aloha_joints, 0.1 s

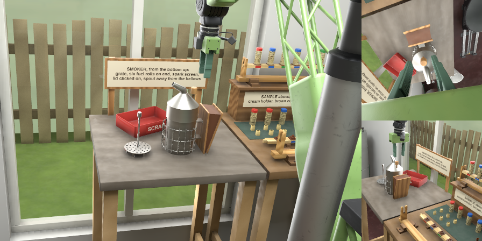R joints -3 29 91 0 60 -87, 854 45 281, 0 0 -100, -100 0 0, 44. Torso joints 575. Base. Camera -446 505 681, 88 -27 -39, -25 -96 9
[-0.056, 0.506, 1.596, 0.000, 1.041, -1.515, 0.42, 0.575, 0.000, 0.000, 0.000]

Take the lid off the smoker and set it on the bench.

[-0.055, 0.506, 1.595, 0.002, 1.041, -1.517, 0.42, 0.575, 0.000, 0.009, 0.000]
